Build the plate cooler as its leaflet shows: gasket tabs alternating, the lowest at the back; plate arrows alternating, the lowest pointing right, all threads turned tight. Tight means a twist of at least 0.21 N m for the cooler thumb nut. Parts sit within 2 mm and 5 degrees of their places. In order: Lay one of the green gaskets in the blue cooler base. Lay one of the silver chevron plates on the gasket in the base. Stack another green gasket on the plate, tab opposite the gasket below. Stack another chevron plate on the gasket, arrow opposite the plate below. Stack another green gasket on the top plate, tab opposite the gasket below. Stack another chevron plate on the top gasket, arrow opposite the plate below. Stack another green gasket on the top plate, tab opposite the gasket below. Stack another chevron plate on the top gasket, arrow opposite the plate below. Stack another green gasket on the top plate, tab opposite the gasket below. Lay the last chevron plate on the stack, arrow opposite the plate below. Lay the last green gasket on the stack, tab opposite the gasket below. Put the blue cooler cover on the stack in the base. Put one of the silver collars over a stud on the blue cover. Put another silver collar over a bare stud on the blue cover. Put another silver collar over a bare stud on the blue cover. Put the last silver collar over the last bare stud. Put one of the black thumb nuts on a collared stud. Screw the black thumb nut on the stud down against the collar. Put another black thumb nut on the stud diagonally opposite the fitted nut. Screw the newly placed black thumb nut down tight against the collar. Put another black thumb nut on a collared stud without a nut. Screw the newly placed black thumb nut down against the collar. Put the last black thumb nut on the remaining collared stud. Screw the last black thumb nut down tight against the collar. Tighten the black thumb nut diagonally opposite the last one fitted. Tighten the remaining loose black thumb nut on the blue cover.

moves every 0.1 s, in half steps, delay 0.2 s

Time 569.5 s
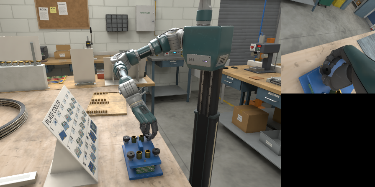C518 R510614449498600501572502430020t514532623i524568625m506566625r490540563l479539557e475548540

Rt503517494m500492497r500500497l500500498
R504498499500502500500t503518494l500500498
R503498500500526500500t503519493i499489497m500491496r500501498l500501498
R504496502500556500500t503521492
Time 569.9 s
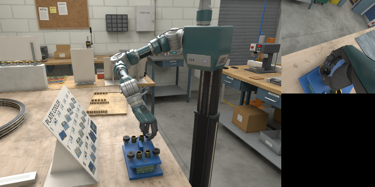C518 R510614448497600500570502428021t515531624i523568625m506565625r490540559l479540554e475548541

R504494502499550499500t503519493i499490497m500492497r500501498l500501499
R506494500497524500500t502514496i499492498m500494498r499501499l500501499
R504496499t503516495i498491497m500493497
Rt504519494m500491497r499501499
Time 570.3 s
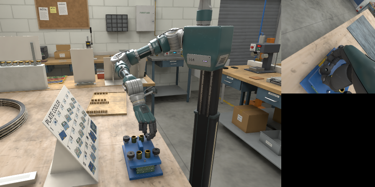C518 R510614449497600501548502412020t514531624i524567625m506565625r490541557l479541552e475549544

R504496499500502500500i498490497r500502499
R504498502500528500500t504522492i499488497m499489496e511524515
R504498502500562500500
R503498503500584500500t503522493m500491496
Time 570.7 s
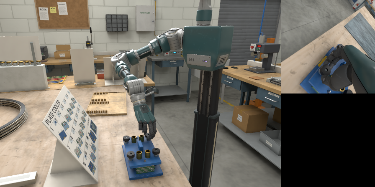C518 R510614449497600500545502411021t515530624i523567625m506565625r490542556l478542551e475549545

R504498502499588499500t503519494i498490497m500491497
R503498503497582500500t502509498i499495499m500496499
R501498501499568501500t501500500i500501500m499500500
R501498501500526503500t501499500i500501500m500501500
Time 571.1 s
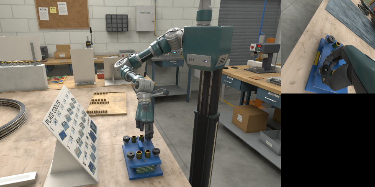C518 R511614449498600501496501400020t514530624i524567625m506565625r490543556l478542551e480559548

R500498500501474501500t501499500i500502500
R500500500501434501500t502499500i500502500m500502500
R501500499501414501500t501498500i500503500m500502500
R504500499501408501500t500497500i500501500r500499501l500500501e459426486
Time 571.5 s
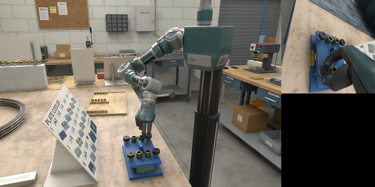C518 R511614449497600501478500403025t514528624i524569625m506567626r490543556l478542551e483563548

R503500497503412500500
R502500496501416499500i500499500m500501500r500499504l501498502
R503498497501414499500r500499502l501498502
R504498499500412500500t500499500r500499504l501498503
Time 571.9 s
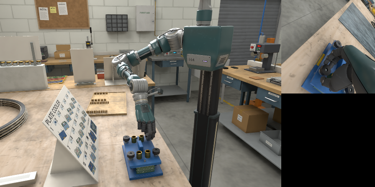C518 R510614449496600501538503408029t515525624i524571626m506569626r490542557l478542552e475550545

R507498499500414500500t500504500i500495500m500494500r500499507l500499507
R507500499501420499500
R506500500501448499500t500504500i499499499l500500504
R503500503500504500500t500503499i499497499m500498498
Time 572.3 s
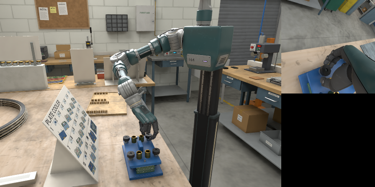C518 R510614448497600500584503446028t515525624i524570626m506568626r490541562l479539556e475547536

R500500503500550500500t500515496i499493498m500494497r500500498l501500498
R501500504500570500500t501524492i499487497m500489495r500500497
R501498501497562500500t504529489i498484496m500485494l501500497e492490538
R501498499497536500500t506528489i497484495m499484493r500500497l501500497
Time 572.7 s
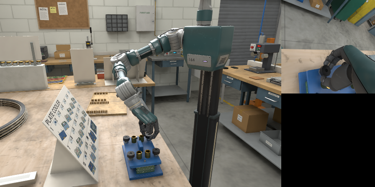C518 R511614448497600500587502451023t514528624i524567625m506565625r490541565l479539559e475548535

Rt508525490i497486495m499485493r500500497
Rt508522492i497487496m499487495l500500498
Rt508520494i498489497m500490496r500500497l500500498
R503498500500512500500t507517495i498490498m500492497l500500498
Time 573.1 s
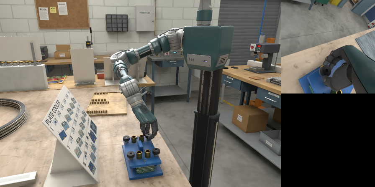C518 R511614449498600500570502429019t511531623i525566625m506564625r490540561l479539556e474547540

R501498501500542500500t506516495m500493497r500501497l500501498
R503496503500558500500t506514496i497491498m500494498l500501498
R504496502499540501500t505512497
Rt506511497i498491497m500494498r499501498l500501499
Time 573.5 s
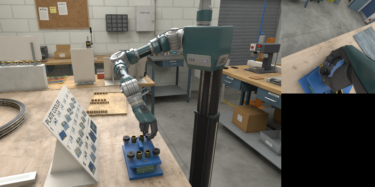C518 R510614448498600501561502421020t513530624i525567626m506563625r490541559l479539553e474547542

Rt506511497i499492497l500501499
Rt506511497m500495498l500501499
R504498502500510500500t506512497i498492498r500501499l500501499e504510507
R506498503500542500500t506514496i498491498m500494498e522550523
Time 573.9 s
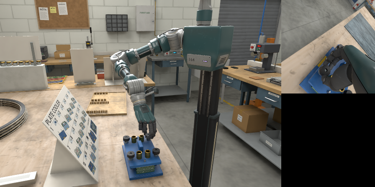C518 R510614448497600500546502411020t514530624i524567625m506564625r490542556l478541552e474547544

R504500504500572500500t506516495i498490497m500493497r500501500e537576534
R504500504499588499500
R504500504499588499500t504512497i499491498m499494498
R503500503499576501500t501503500i499497500m500498500
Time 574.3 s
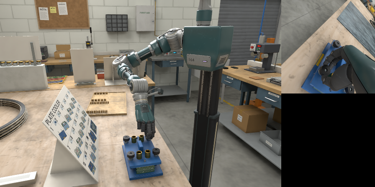C518 R510614449497600501514501401020t514530624i524567625m506564625r490543556l478542551e480559549

R503500503499554501500t500499500i500501500m500501500
R503500500501506501500t501498500i499502500m500501500
R503500500501456501500t502498500i500502500m500501500
R501500499501422501500t502497500i500502500m500502500
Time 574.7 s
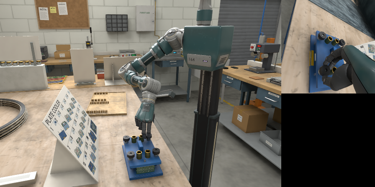C518 R511614449497600500470499405021t512530624i524567626m507565626r490543556l478542551e485567548

R501500499503406500500t501497500i500503500m500503500e452424493
R503498497503404500500m500503499
R503498497500410500500
R504498496500414500500
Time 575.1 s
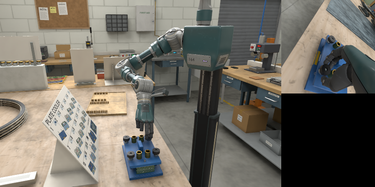C518 R510614449497600501515502401028t514526624i524571626m506568626r490543556l478542551e479557548

R503498497500412500500t500499500i500498500m500501500r500498503l500499503
R506498497501412499500t501501501i500497500m500499501r500497510l501497509
R506498497501418499500t501504501i500494500m500496501
R506498500500430500500i499499499
